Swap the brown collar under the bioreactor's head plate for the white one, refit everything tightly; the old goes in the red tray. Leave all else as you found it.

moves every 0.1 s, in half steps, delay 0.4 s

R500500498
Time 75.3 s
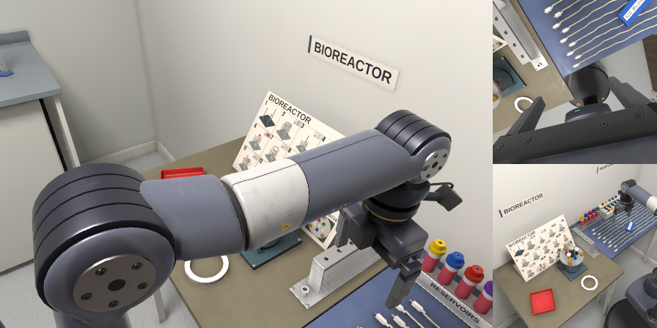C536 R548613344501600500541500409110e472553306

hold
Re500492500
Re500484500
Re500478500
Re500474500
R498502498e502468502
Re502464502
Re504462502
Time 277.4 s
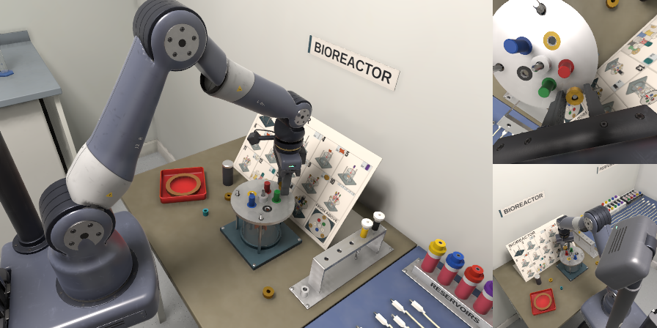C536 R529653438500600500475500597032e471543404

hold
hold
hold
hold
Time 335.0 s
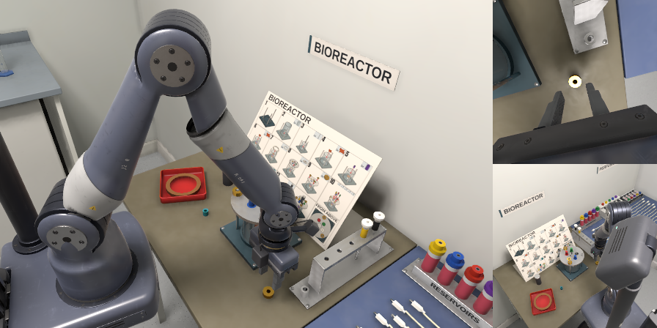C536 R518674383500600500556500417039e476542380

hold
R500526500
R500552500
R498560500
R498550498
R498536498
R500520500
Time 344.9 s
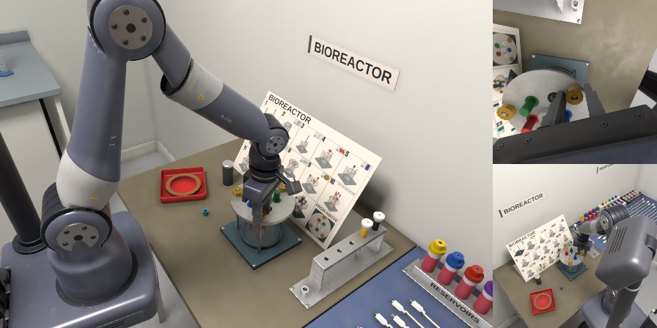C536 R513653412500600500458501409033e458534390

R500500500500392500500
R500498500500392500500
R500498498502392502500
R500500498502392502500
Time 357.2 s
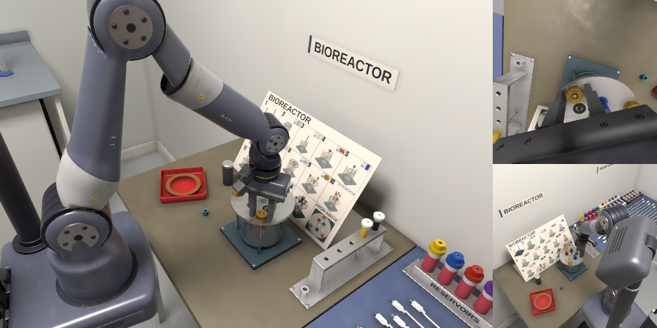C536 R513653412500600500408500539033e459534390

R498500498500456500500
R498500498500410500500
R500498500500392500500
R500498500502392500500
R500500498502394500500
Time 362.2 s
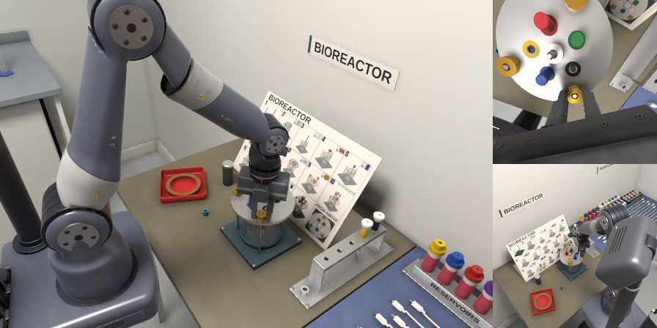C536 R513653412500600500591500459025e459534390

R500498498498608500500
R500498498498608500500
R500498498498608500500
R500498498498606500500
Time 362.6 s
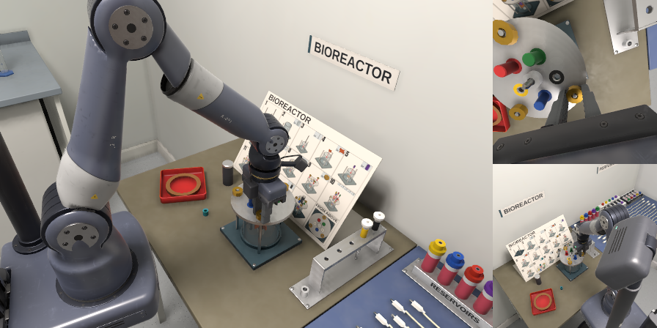C536 R513653412500600500533500405025e459534390

R500498498498608500500
R500498498498608502500
R500498498498606502500
R500498498498608502500
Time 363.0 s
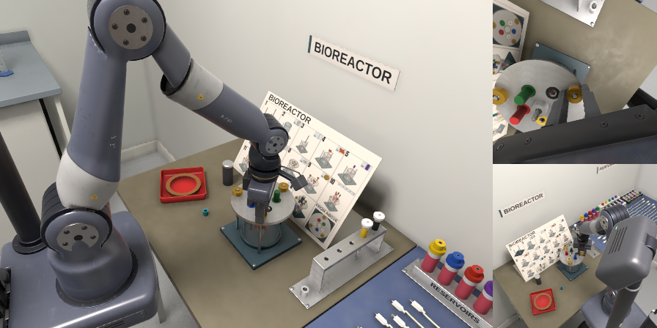C536 R513653412500600501454501411025e459534390

R500498498498608500500
R500498498498608500500
R500496498500600500510
R498496498500562500508
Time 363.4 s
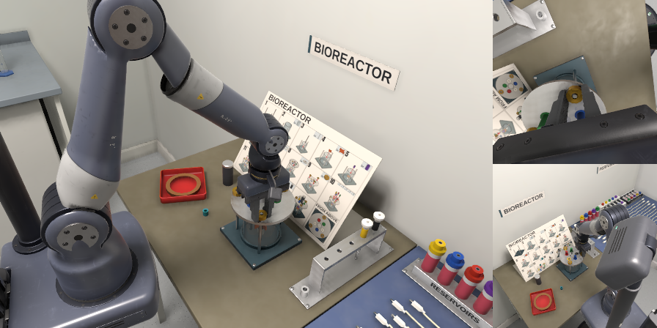C536 R513653412500600500404501472025e459534390

R498496498500522500500
R500500498
hold
hold
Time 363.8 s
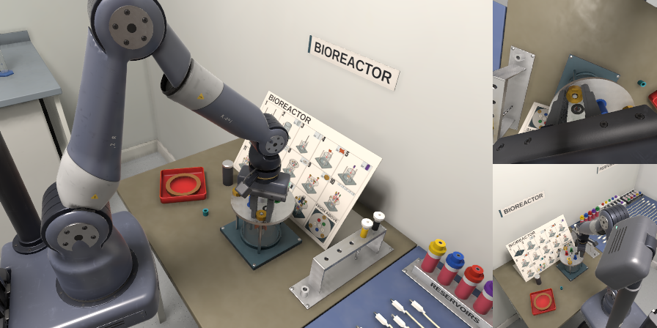C536 R513653412501600500407500537033e458534390

hold
R498500498500456500500
R498500498500410500500
R498498500500394500500
R500498500500394502500
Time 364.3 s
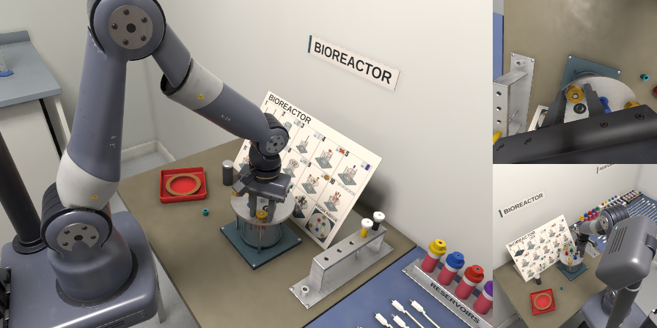C536 R513653412500600500408500539033e459534390

R500498498500392502500
R500500498502392500500
R500500498502392500500
R500500498500394500500
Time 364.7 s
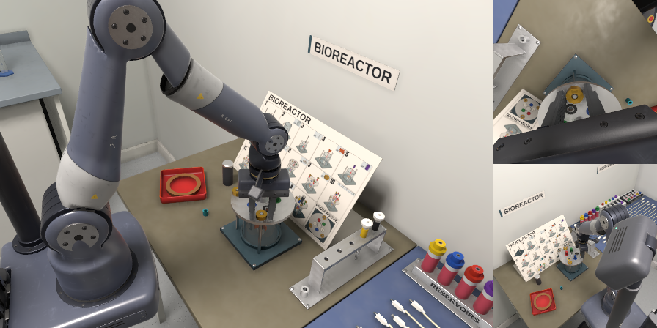C536 R513653412500600500401500487033e458534390

R500500498500394500500
R498498500502392500500
R498498500502392500500
R500500498500392500500
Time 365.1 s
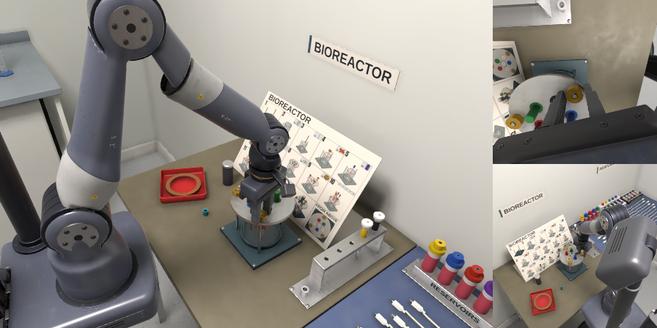C536 R513653412500600500441500419033e459534390

R500500498500394500500
R500498498500392500500
R500498498500392500500
R500500500500392500500
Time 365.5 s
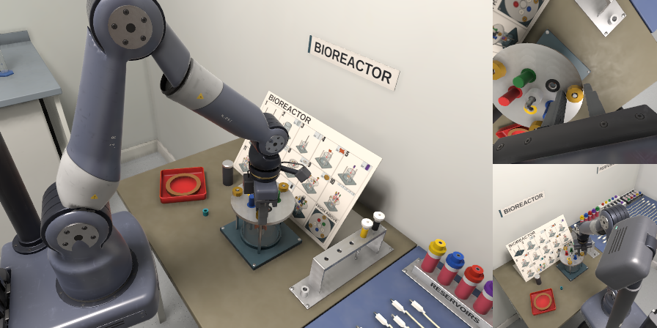C536 R513653412500600500518500402033e458534390

R498500500502392500500
R498500498502394500500
R500498498500394500500
R500498498500392500500
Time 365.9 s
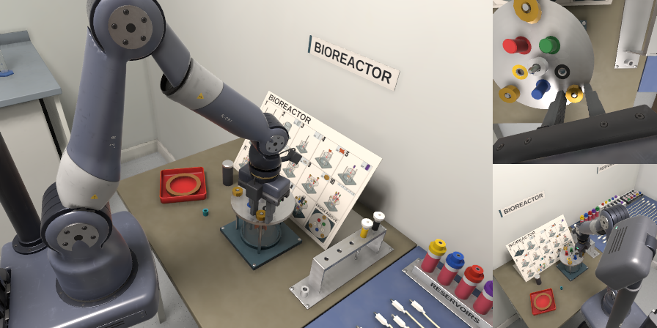C536 R513653412500600500588500453033e459534390

R500500500500392500500
R500500498500392500500
R500500498500392500500
R500498498502392500500
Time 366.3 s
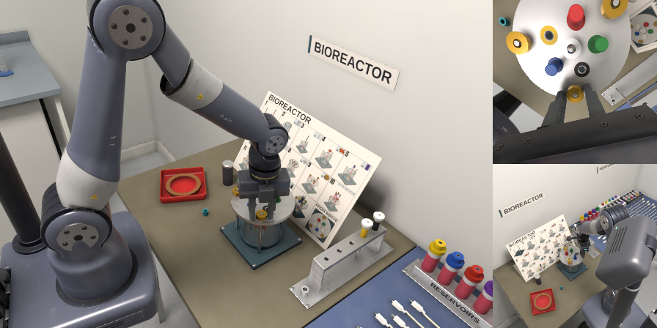C536 R513653412500600500598500521033e458534390

R498498500502394500500
R498500498500400500500
R500500498500438500500
R500500500500476500500
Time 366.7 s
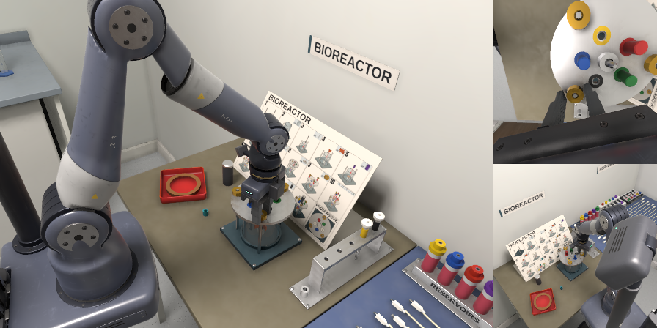C536 R513653412500600500552500586033e459534390

hold
R500498498500500500468
R500498498
hold
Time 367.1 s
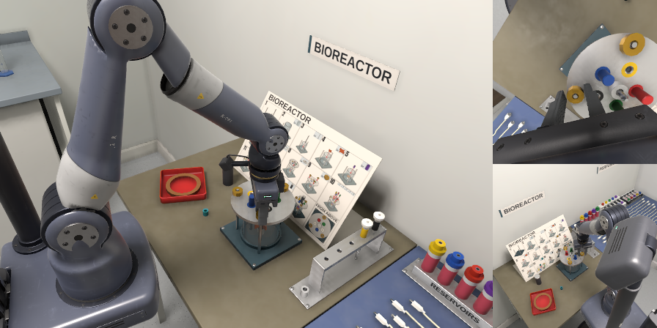C536 R513653412500600500487500599033e459534390

hold
hold
hold
R500500498500544500500
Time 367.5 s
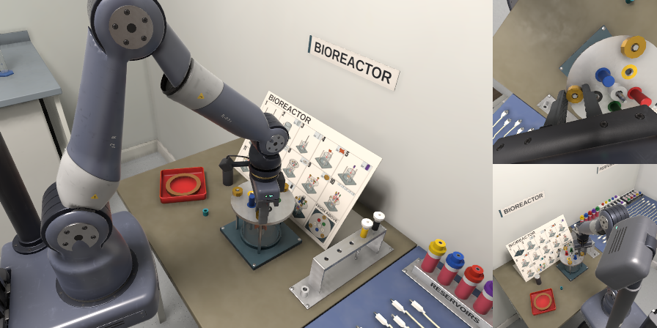C536 R513653412500600500486500599026e459534390

R500500498500588500500
R500498498500604500500
R500498498500604500500
R500498498500604500500
R500498498498606500500
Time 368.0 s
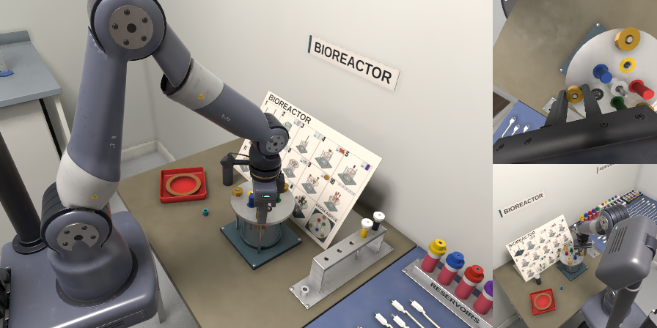C536 R513653412500600500508500600026e459534390

R500498498498604500500
R500498498498604500500
R500498498498604500500
R500498498498604500500
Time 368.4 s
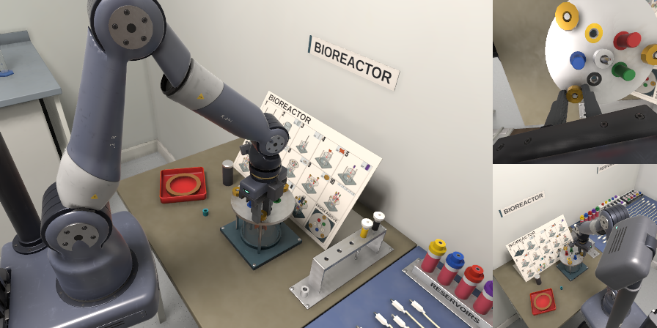C536 R513653412500600500582500557026e459534390

R500498498498604500500
R498498498498606502500
R498498498498606502500
R498498498500604500500
